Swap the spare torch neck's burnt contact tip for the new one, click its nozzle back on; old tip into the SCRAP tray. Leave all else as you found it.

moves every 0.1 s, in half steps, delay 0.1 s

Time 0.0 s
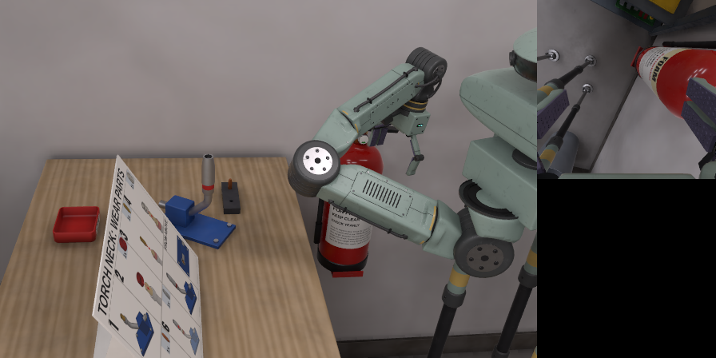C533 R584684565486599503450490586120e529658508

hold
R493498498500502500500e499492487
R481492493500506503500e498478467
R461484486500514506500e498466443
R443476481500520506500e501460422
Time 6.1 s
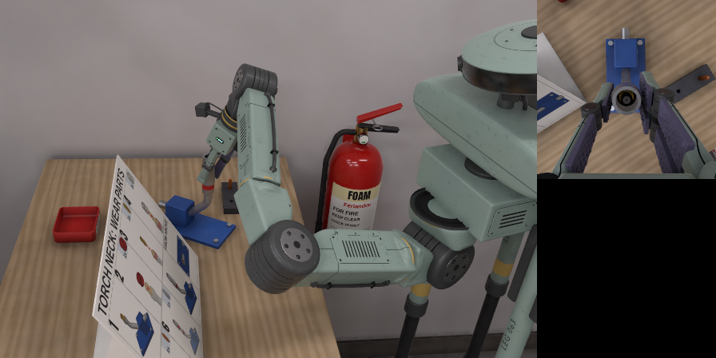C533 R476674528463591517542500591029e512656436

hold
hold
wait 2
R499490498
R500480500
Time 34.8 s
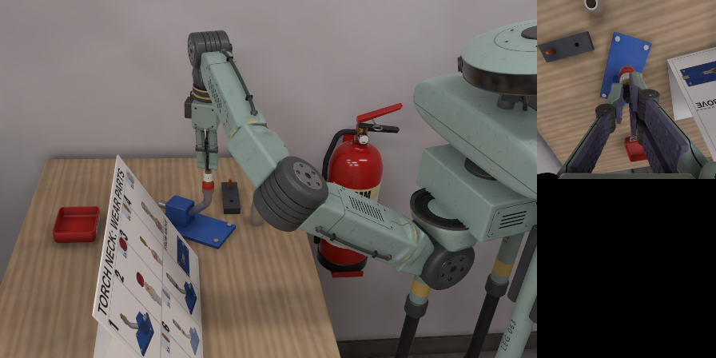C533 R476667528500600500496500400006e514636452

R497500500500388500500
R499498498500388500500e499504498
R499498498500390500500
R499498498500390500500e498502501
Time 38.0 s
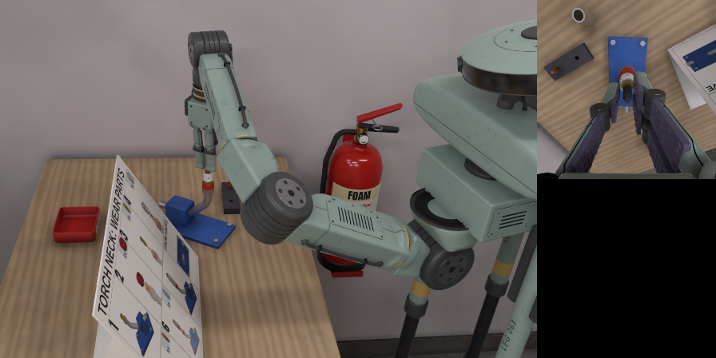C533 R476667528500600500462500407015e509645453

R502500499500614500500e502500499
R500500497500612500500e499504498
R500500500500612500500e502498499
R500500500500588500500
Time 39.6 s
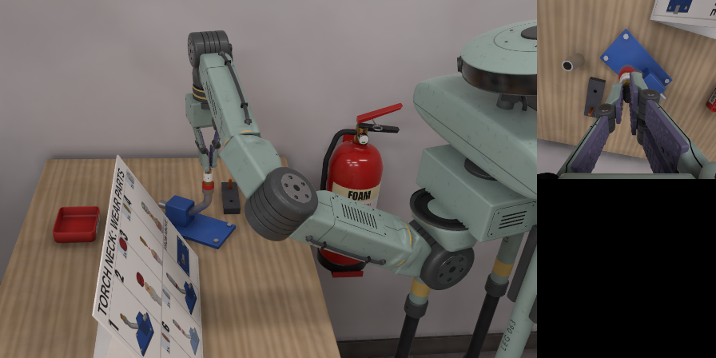C533 R476667528501600500407501464006e511642453

R498496501500392500500
R497496500498390501500e510484499
R497496500498392501500
R497496500500392500500e500500503
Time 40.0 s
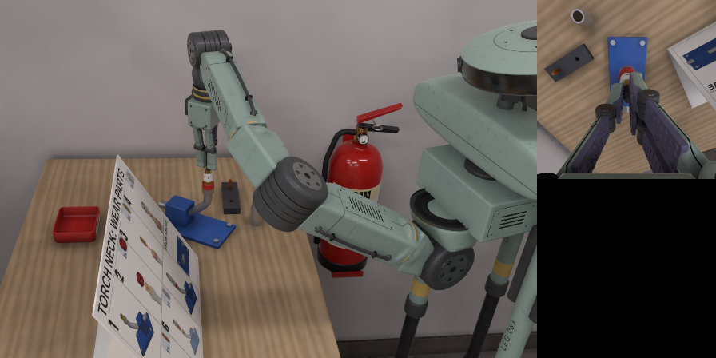C533 R476667528500600500460500408006e514636452

R497496500500392500500
R497496500500390500500e498502501
R499494498498392501500
R499494498500392500500e498502501
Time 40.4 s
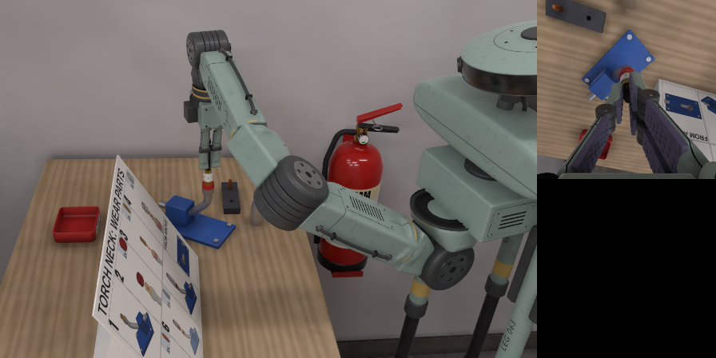C533 R475667528501600500547500412006e514636452

R499494498500390500500
R499494498500414500500
R500496500498458501500
hold
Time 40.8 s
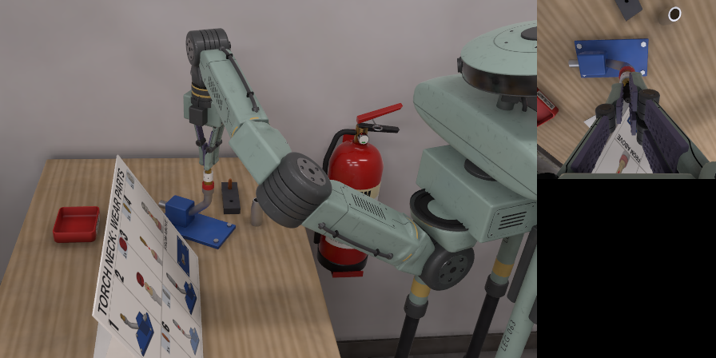C533 R475666528500600500592500460006e515634452

R500502500500500500500
hold
R500492500
R500478500
R490468501498504501500
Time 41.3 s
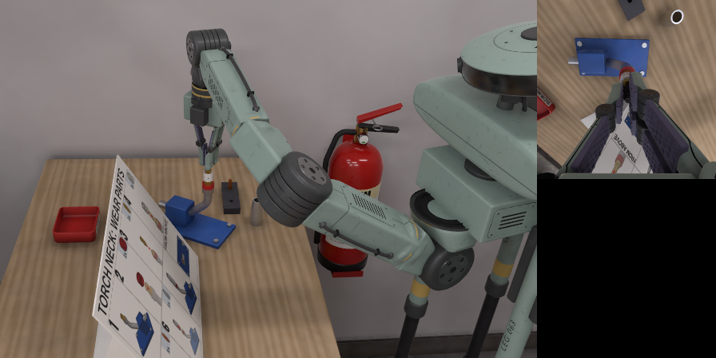C533 R475666528500600500592500461006e516634452

R472464498498508504500
R445476498497514508500
R417494496492522512500
R401514496489528515500
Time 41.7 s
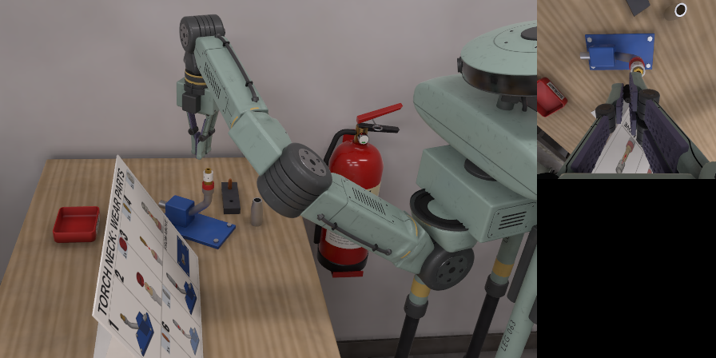C533 R469659527497600499590502456006e515632457

R395528496489530515500
R394534495488530516500e480520541
R395538496488530516500e483520541
R395538496488530516500e483524544
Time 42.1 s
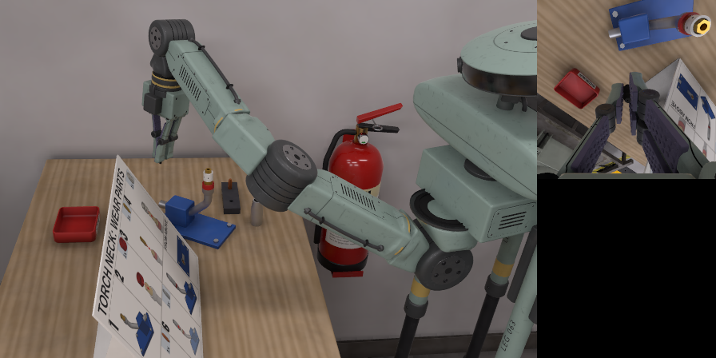C533 R448664526487599493579506438006e511637467

R395540496488530516500e483528547
R395542496489530518500e484530543
R400544498489530518500e484534543
R403554495486532518500e483538539
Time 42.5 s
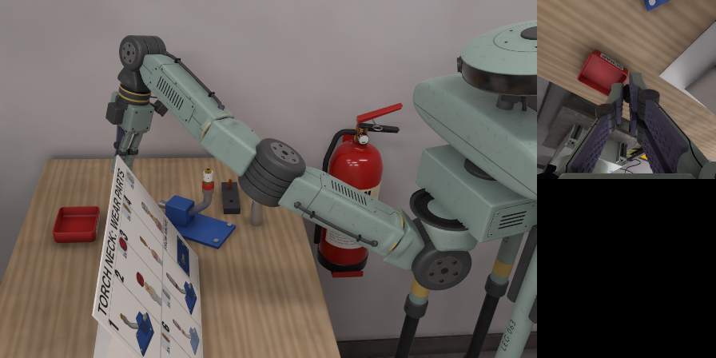C533 R427672526475596489563507423006e507642477

R409564497483530517500
R426570498485528516500
R446574499486526515500
R463566498488520511500
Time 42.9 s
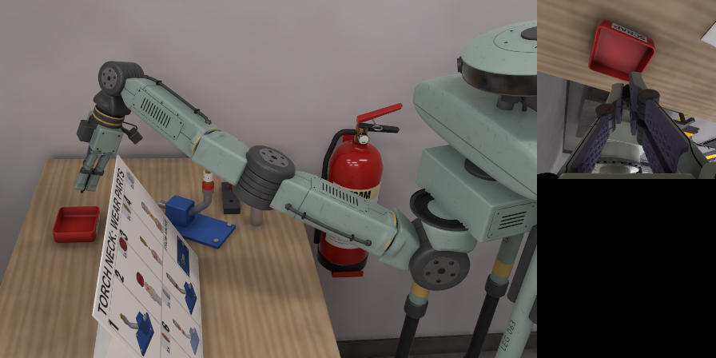C533 R408684525463592486544504411006e504651485

R477546499491514508500
R489526502
hold
R497504500501502502500
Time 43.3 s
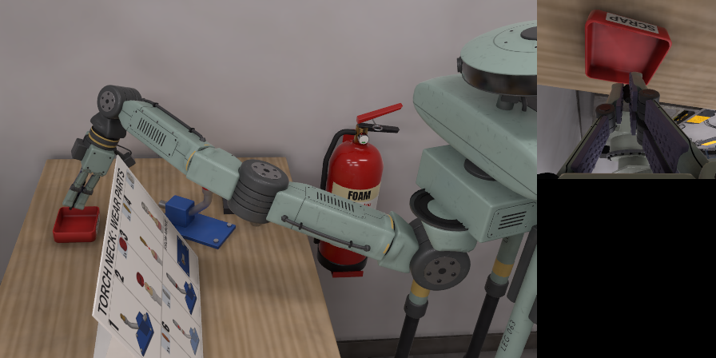C533 R403694525457589484534500406006e502656483

hold
hold
R500514503
R498530507
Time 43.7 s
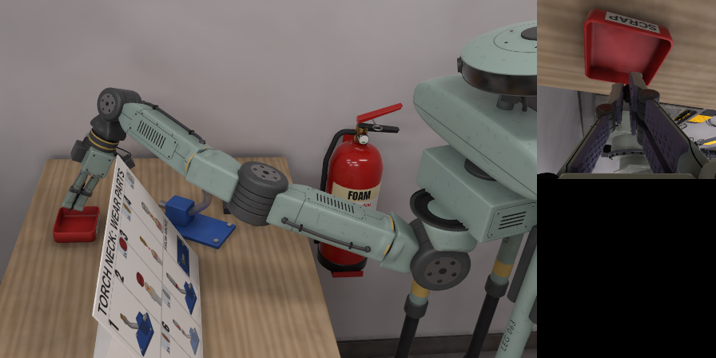C533 R403695525456588485534500406006e502657482

R497544505e496512498
R498548504
R500540500
R500532500500500500518
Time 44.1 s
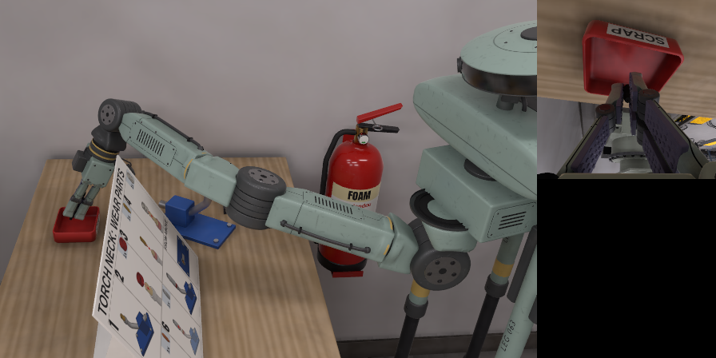C533 R402703526456588484534500406006e501659481

R500518500
hold
hold
hold
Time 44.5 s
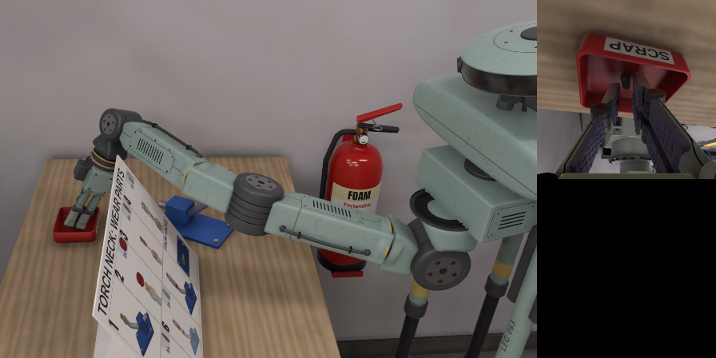C533 R402707526456588484534500406018e500661480

hold
hold
hold
hold
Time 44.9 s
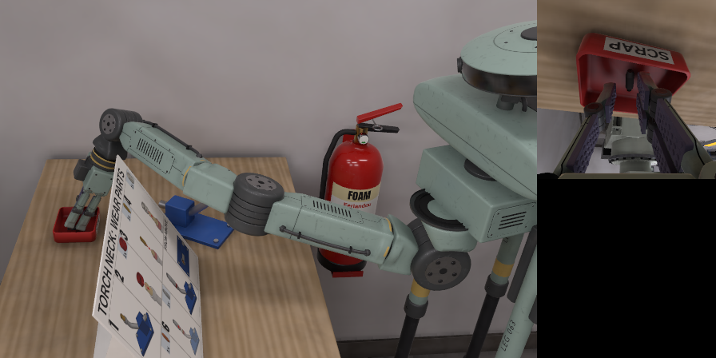C533 R402707526456588484534500406024e500661480

R501486502
R505468503
R510450505
R515440505
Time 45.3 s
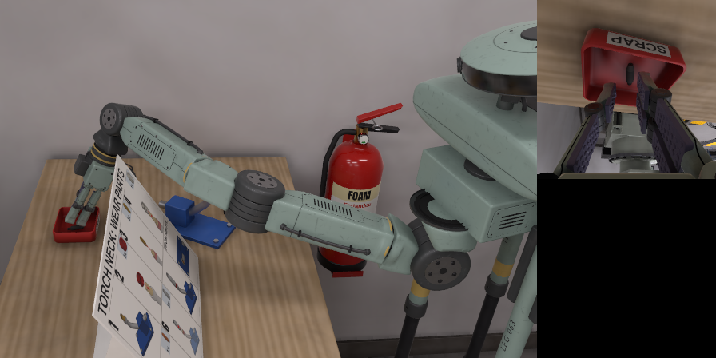C533 R403703526456588485534500406024e501660480

R533438516502496496500
R553440528506492492500e513460502
R571446539509490489500e514458498
R581454541509488489503
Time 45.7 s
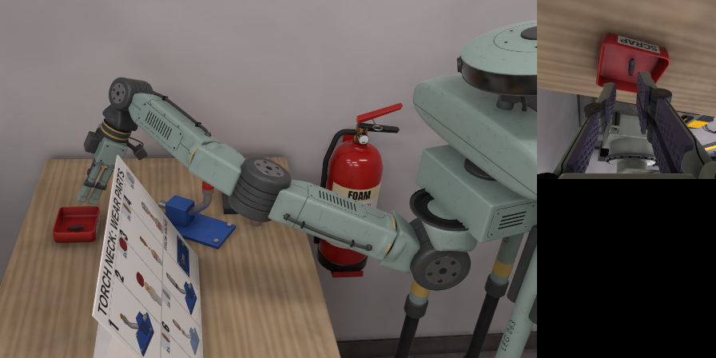C533 R411690530459590486537502407024e503653481

R586464544509486486500
R589472544509484486500
R592482547508484485500e511478498
R595490547508486485500
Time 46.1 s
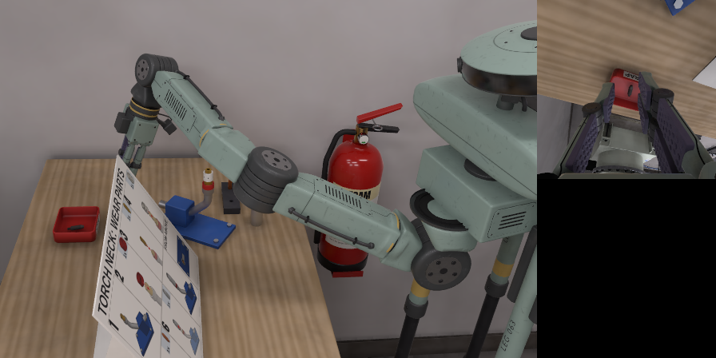C533 R430683539468594489546505412027e505647479

R596496549508486485500
R595502547508486485500
R595506547508484485500e503494503
R595506547508484485503e504494505
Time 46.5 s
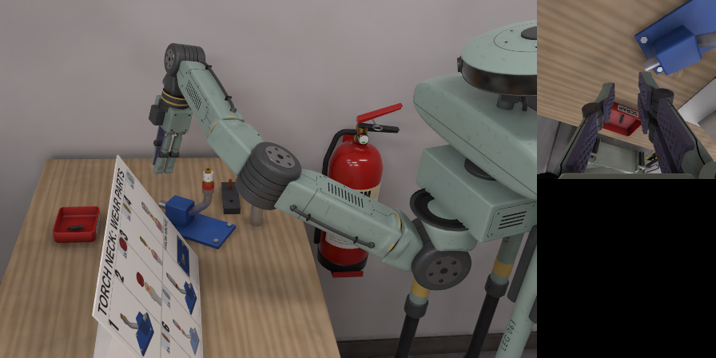C533 R449682549478597491556505417027e506645478

R593506549508486485500e502496509
R595510550510486484500e499502508
R596516549510484484500
R593524546508484485500
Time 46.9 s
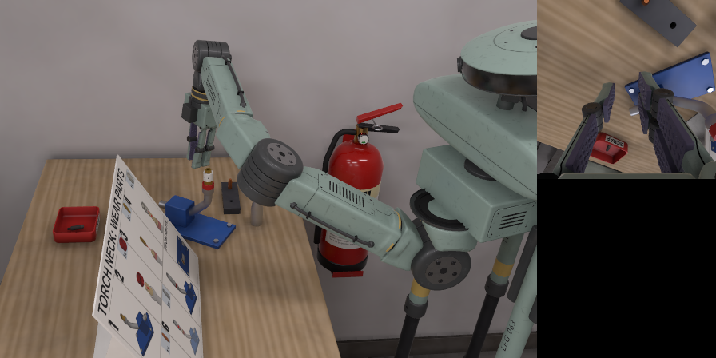C533 R469684559489599496565504424027e507643479

R578538540507486486500
R560550532507488486500e490522504
R538546519504490489500
R522530510502494493500
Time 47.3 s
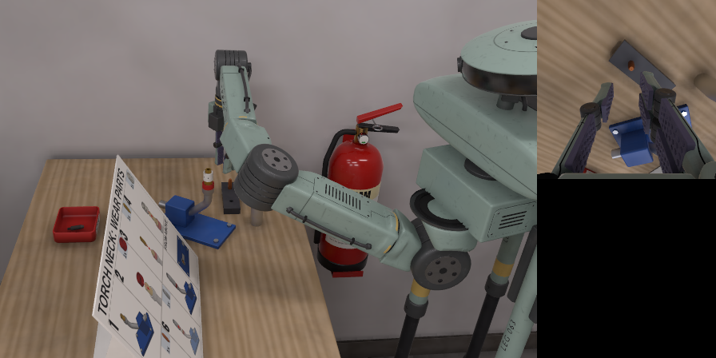C533 R484692567498600499572501430030e505647481

R511516506
hold
hold
hold
R500514500
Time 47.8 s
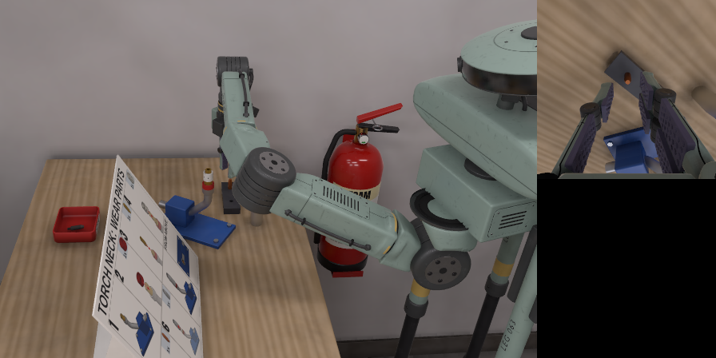C533 R486695568500600500573500432030e504649481

R501528502500500500494
R501540502
R500542500500500500489
R502538499
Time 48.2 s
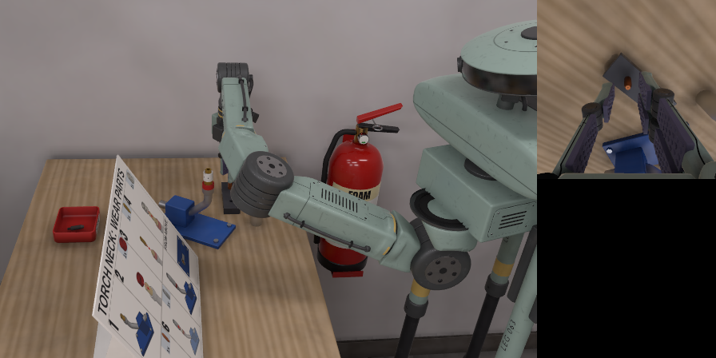C533 R486700568500600500573500432024e503651480

R500528500
R500516500
hold
hold
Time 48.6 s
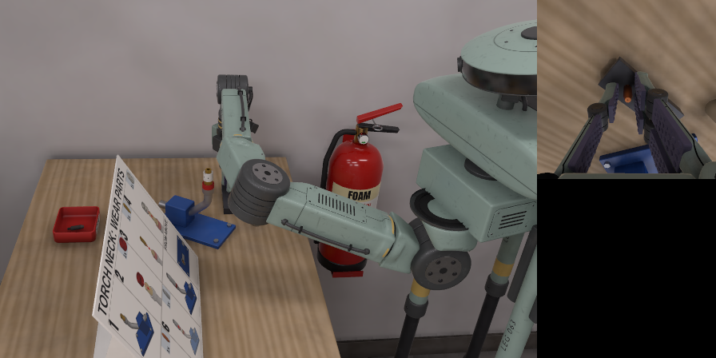C533 R486706568500600500573500432019e502655480

R500500500500500500489
hold
hold
hold
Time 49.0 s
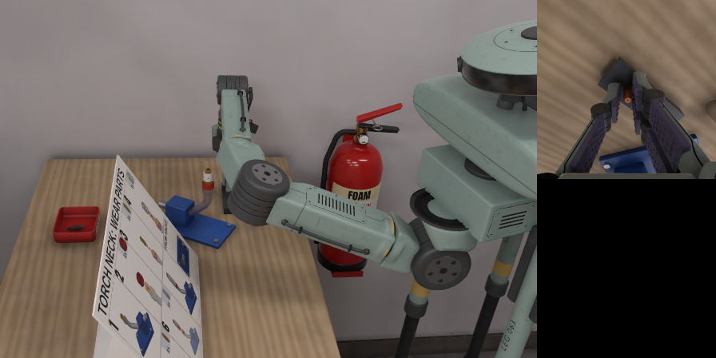C533 R486706568500600500573500432010e502655480

hold
hold
R500500500500500500497
hold
hold
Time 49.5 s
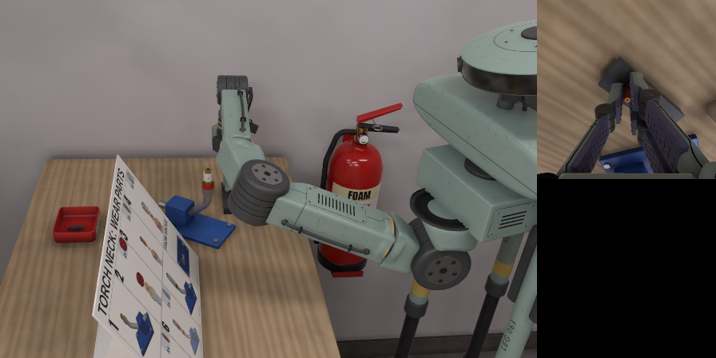C533 R486706568500600500573500432007e502655480

hold
hold
R500486500e504488499
R500470500500498500500e507480502
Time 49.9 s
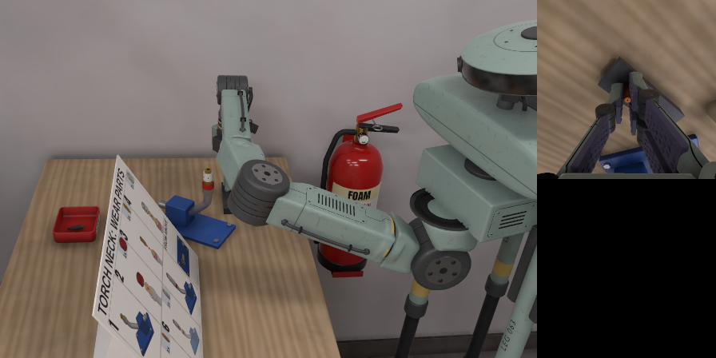C533 R486706568500600500573500432006e502655480

R500450500500494500500e510474502
R500438500500490500500e512470505
R500418500500482500500e516460510
R500404500500476500500e520454514
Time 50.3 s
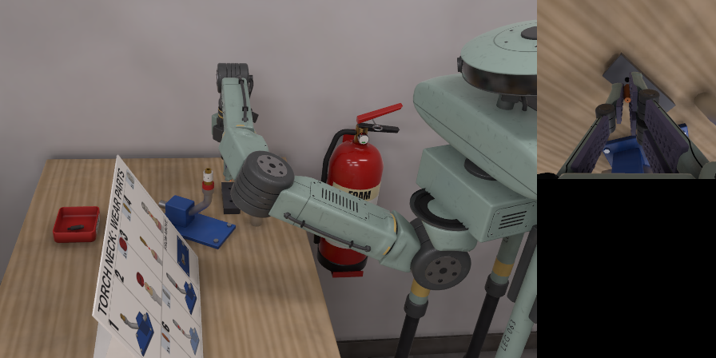C533 R486697568500600500576500435006e504650481

R500398500500474500500e523452520
R502400499500474500500e526454520
R496400490500474500500e526454514
R493406477500472500500e525456504
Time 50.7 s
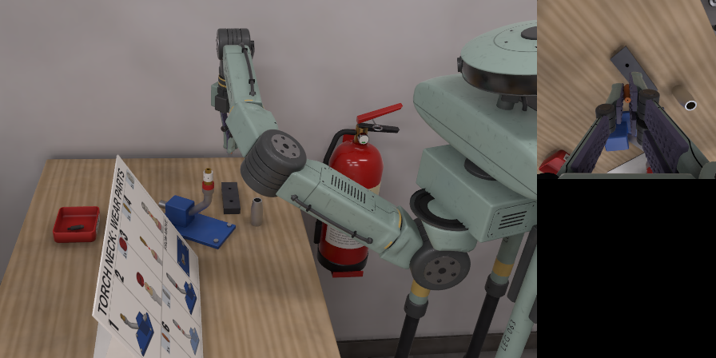C533 R486676568500600500586500450006e509640484

R487424452500468500500e521462479
R479442428500466500500e517470453
R475468410499468498500e512480431
R474490403499472498500
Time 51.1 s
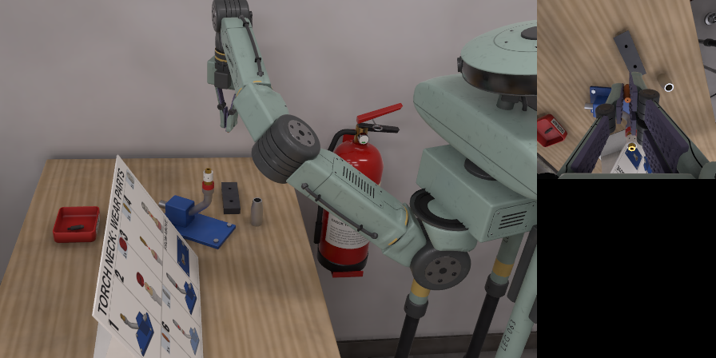C533 R484661561500600500594500467006e513632480

R474500401500474500500
R474504403500476500500
R477506414499478498500
R479510428497482500500
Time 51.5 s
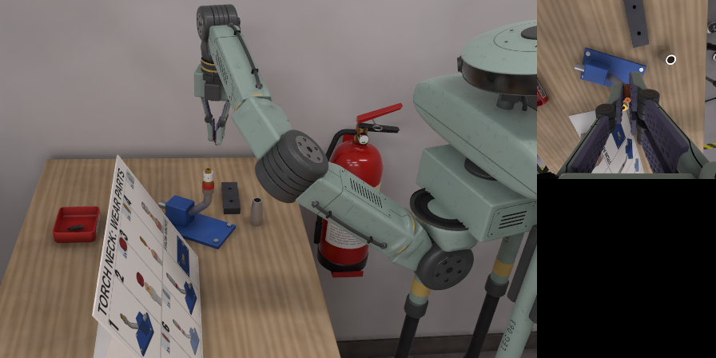C533 R478658538500600501599500489006e515631462

R487516455497488500500
R496522480
R499518496
hold
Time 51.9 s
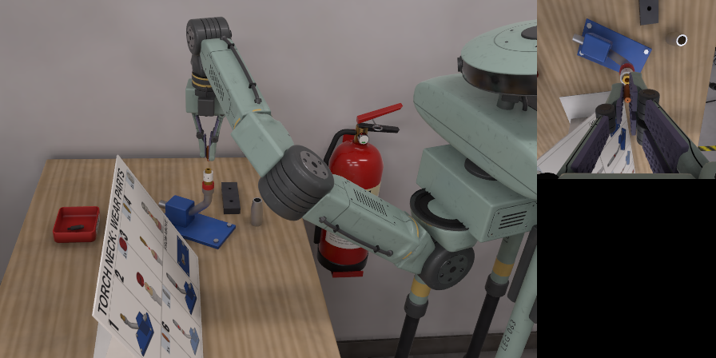C533 R475661528500600500600500499006e516632454

hold
hold
R500508503e503498497
R500516503
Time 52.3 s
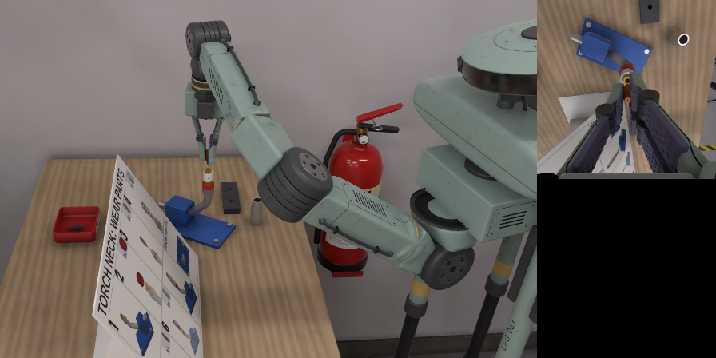C533 R475662528500600500600500499006e516633453

R500518500
R500516500
R500512500
R500510500500506500500
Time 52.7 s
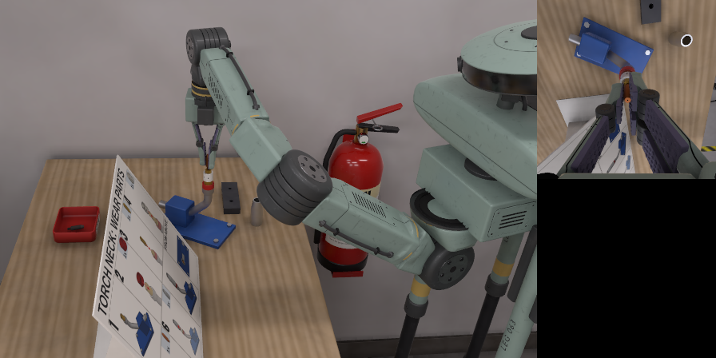C533 R475666528500600500600500499006e516633453

R500506500500544500500
R498502501503584500500e484526500
R498502501502604499500
R500502503500608500500
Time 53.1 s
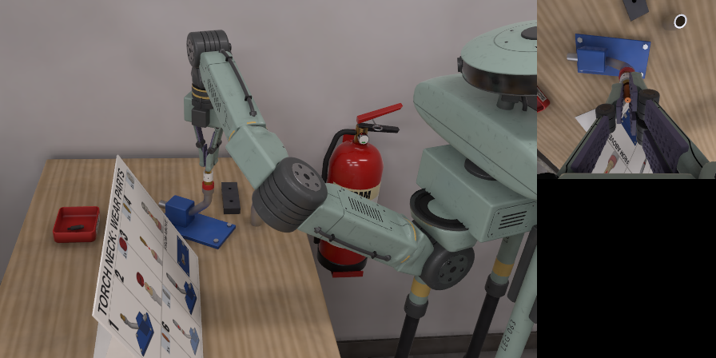C533 R475667528500600500592500460006e514637452

R501502502500612500500e481530506
R500502500500610500500
R500502500500608500500
R500502500500608500500e493512501
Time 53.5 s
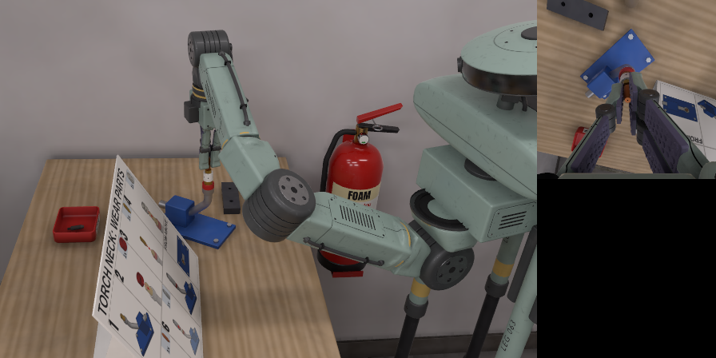C533 R475667528500600500535500406006e510643453

R500502500500610500500e502498499
R500502500500608500500e502500499
R500502500500610500500e502498499
R500502500500610500500e499504498
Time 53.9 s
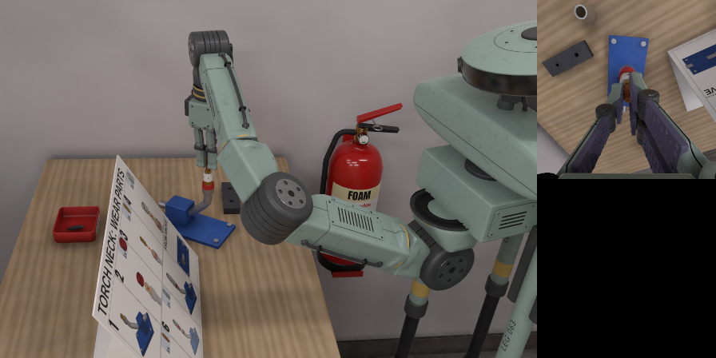C533 R476667528500600500458500409006e509645454

R499502498500610500500e503498495
R499502498500610500500e500502497
R499502498500608500500e502498496
R499502498500610500500e502498499
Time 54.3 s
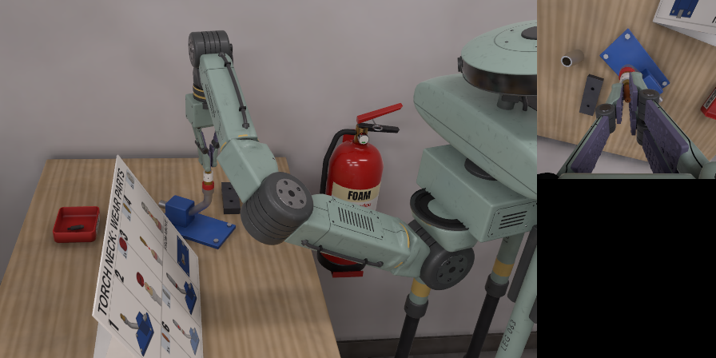C533 R476667528500600500406500466006e509645453

R499502498501610502500e499502498
R499502498501608502500e502500496
R499502498500610500500e497504503
R497502500500610500500e500502500
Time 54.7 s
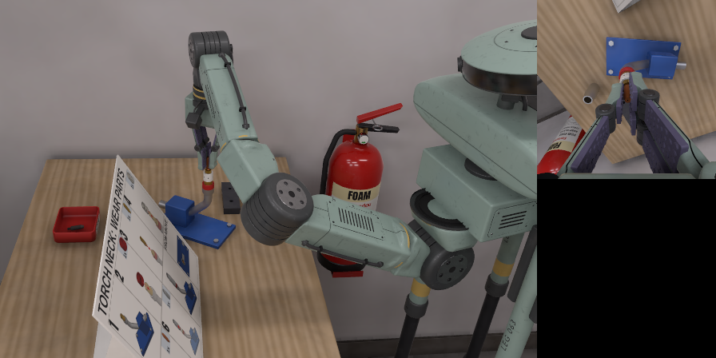C533 R476667528500600500410500544006e509645453

R497502500500608500500e502500499
R497502500501608502500e499504498
R497502500501610502500e500498497
R497502500501608502500e499504498
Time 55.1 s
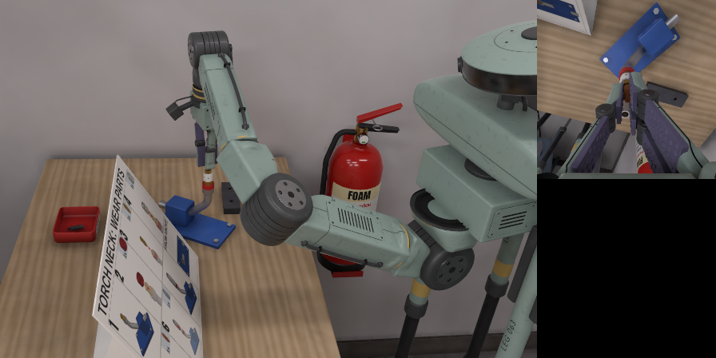C533 R476667527500600500469500595006e509645453

R497502500500608500500e501496502
R498502501500610500500e500500500
R498502501501608502500
R498502501501602502500e490518504
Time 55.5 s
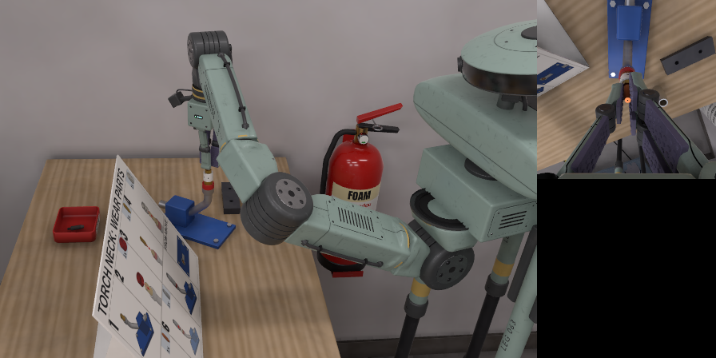C533 R475667527500600500545500589006e509645453

R498502501500568500500
hold
hold
hold
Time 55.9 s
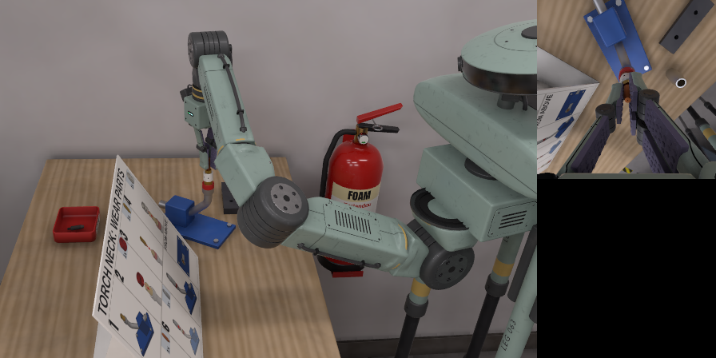C533 R475667527500600500576500564006e508647454

R500502500502500499509
hold
hold
hold
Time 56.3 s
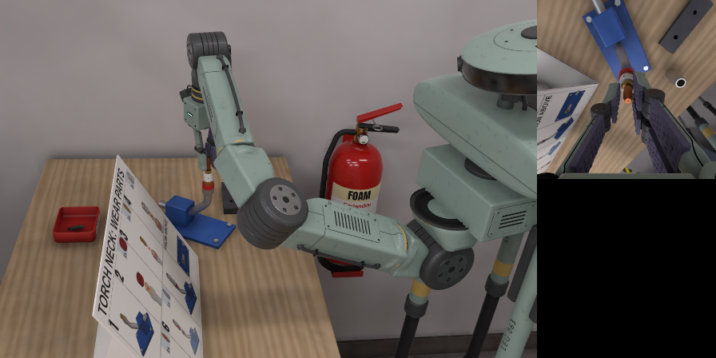C533 R475667527501600500577499564015e508648454

R500498500500474500500
R500500500500432500500e512480495
R500500500500402500500
R502498499500392500500e517468493
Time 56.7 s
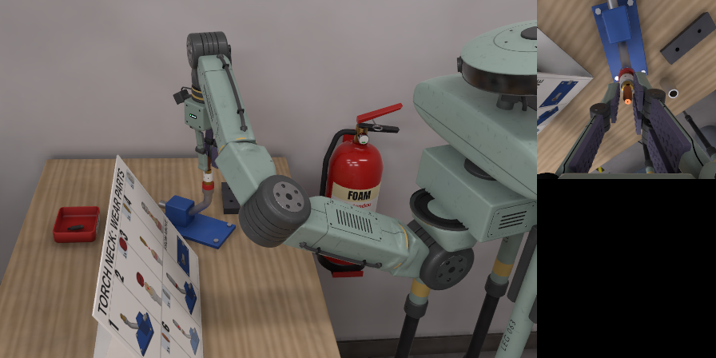C533 R475668527500600500553500585015e508646453

R502498499500390500500
R502500499500390500500e519466494
R500500500499392498500
R501498502500392500500e519468497
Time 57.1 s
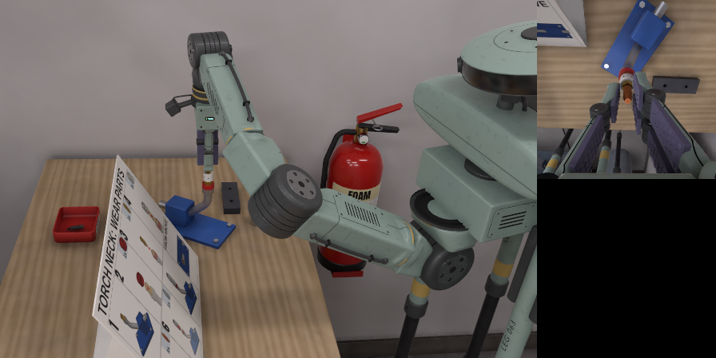C533 R475667527500600500476500597015e512640452

R501500502500390500500e509486498
R503500500500392500500
R500500500500390500500e498504501
R500498500500390500500
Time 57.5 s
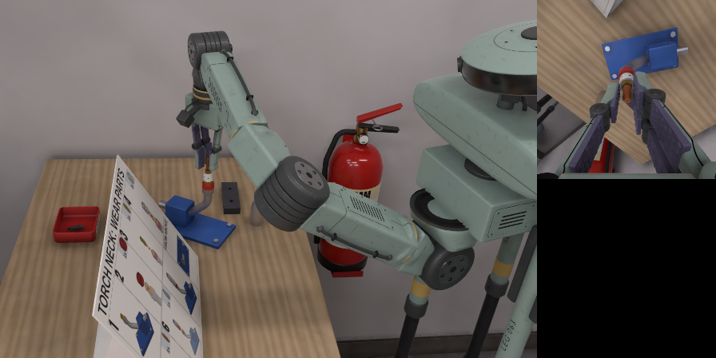C533 R476667528500600500419500559015e515636451

R500500503500390500500e495504504
R498500501500390500500e496504501
R498500501502390499500e496506501
R500500500500388500500e500502500
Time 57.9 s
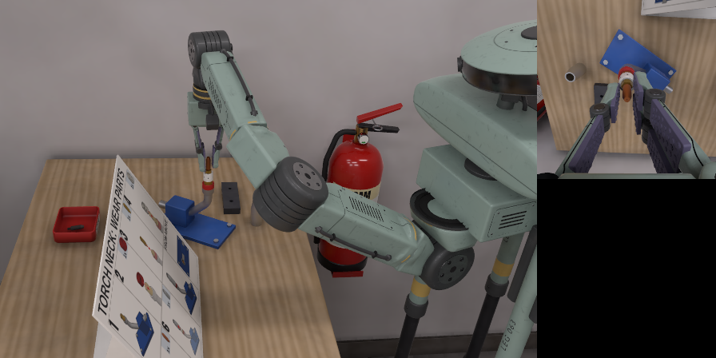C533 R476667528500600500403500474015e514636452

R501500502500388500500e498502501
R500500503500390500500e498500501
R498500501500390500500e498500501
R499500498499390498500e501500502
